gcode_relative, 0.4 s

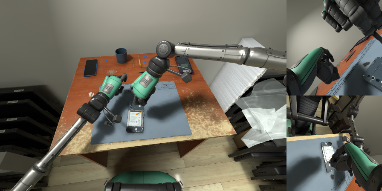R 428 -4 842, 12 2 -99, -69 72 -7, 0, tips 13 38 124, 21 48 122, 4 54 123, -9 33 67, -19 34 62. L 548 95 824, 73 -26 -63, -52 38 -76, 10, tips 17 -29 107, 18 -65 108, 6 -43 74, -10 -40 66, -21 -40 60. Base. Head 0 44. Camera 148 0 1257, 60 0 -80, 0 -100 0

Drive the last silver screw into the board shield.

T1 G91 G1 X-1.2 Y1.8 Z-0.1 A-0.6 B0.4 C-14.1 S0.4
T2 G91 G1 X0.0 Y0.0 Z0.0 A0.0 B0.0 C0.0 S10.3
